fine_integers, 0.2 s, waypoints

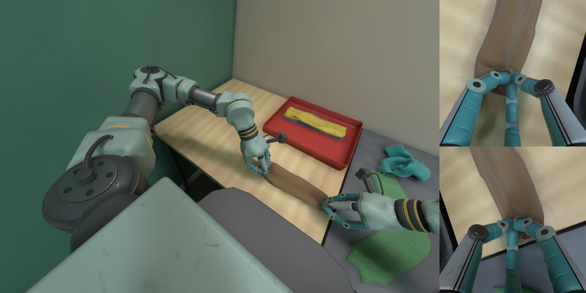R 395 -106 31, 0 56 -83, 53 -70 -48, 0, tips 0 -7 147, 6 6 148, -8 4 144. L 386 97 29, -1 -56 -83, -59 -66 45, 2, tips 0 5 148, 8 -8 147, -8 -7 144. Base. Camera 84 49 483, 49 41 -77, 64 -77 0
39543,-10557,3056,-24604,-7019,-2155,37,0,-749,14745,572,556,14798,-807,418,14385,38602,9696,2902,24350,-8012,2389,156,0,463,14762,766,-801,14710,-805,-695,14442,0,0,0

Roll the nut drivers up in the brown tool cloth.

39285,-10606,2736,-24615,-7031,-2147,176,0,835,13841,-1292,-782,13476,270,-192,13731,38513,9725,2646,24359,-8013,2380,93,0,-1122,13863,-921,550,13484,323,143,13659,0,2,2
